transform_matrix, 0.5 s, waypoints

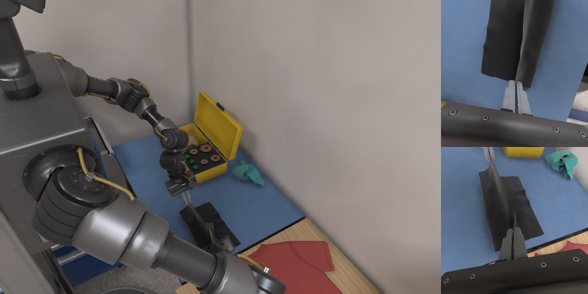R 433 -131 74, 36 61 -71, 93 -13 35, 2. L 435 93 75, 15 -19 -97, -99 2 -16, 2. Base. Camera 88 -672 1072, 41 64 -65, 85 -52 3
right matrix: -0.122 0.926 0.356 0.433 0.780 -0.133 0.612 -0.131 0.614 0.352 -0.706 0.074; gripper: 0.002
left matrix: -0.052 -0.987 0.152 0.435 -0.982 0.023 -0.186 0.093 0.180 -0.159 -0.971 0.075; gripper: 0.002
base: 0.000 0.000 0.000

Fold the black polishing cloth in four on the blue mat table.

right matrix: -0.122 0.926 0.358 0.483 0.781 -0.133 0.610 -0.132 0.612 0.354 -0.707 0.039; gripper: 0.000
left matrix: -0.053 -0.987 0.154 0.483 -0.982 0.024 -0.186 0.091 0.180 -0.161 -0.970 0.041; gripper: 0.000
